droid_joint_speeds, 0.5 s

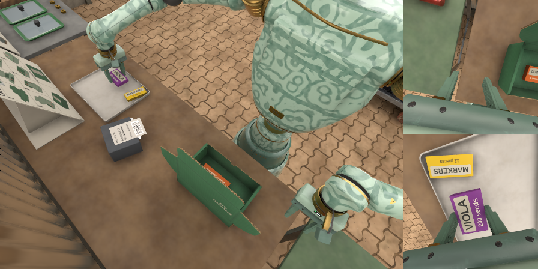R joints 51 72 -60 63 110 -88 -72, 410 -616 62, 0 0 -100, 100 -6 0, 54. L joints 60 55 -62 122 102 -116 99, 423 247 153, 17 1 -99, 0 -100 -1, 50. Torso joints 386. Base. Camera 712 98 773, -42 -31 -85, -68 73 7

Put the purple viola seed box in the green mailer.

[0.12, 0.17, 0.00, 0.75, 0.06, -0.29, 0.71, 0.53, 0.00, 0.00, 0.00, 0.00, 0.00, 0.00, 0.00, 0.55, 0.000, 0.000, 0.000, 0.000]
